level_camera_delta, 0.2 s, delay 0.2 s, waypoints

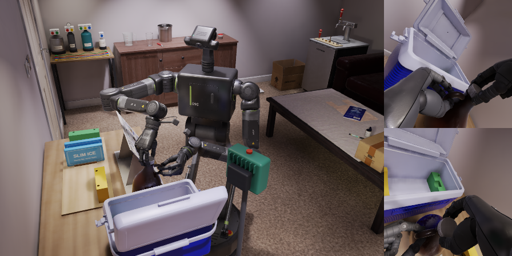R -179 797 1129, 0 100 -1, -43 0 -90, 33, tips 11 20 124, 23 67 125, 6 69 124, -10 43 56, -22 42 51. L -135 843 1144, -92 10 -38, -38 0 92, 4, tips 13 -41 123, 23 -59 125, 0 -61 125, -10 -43 56, -22 -42 51. Base. Camera 1817, 0 49 87, 100 0 0

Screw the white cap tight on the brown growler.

R501500500500502500485t518536488i497489497m499487496r500500500l501499501 L503501504501501500496t504477490i498515494m505518490r500501500l500500500 B500501500
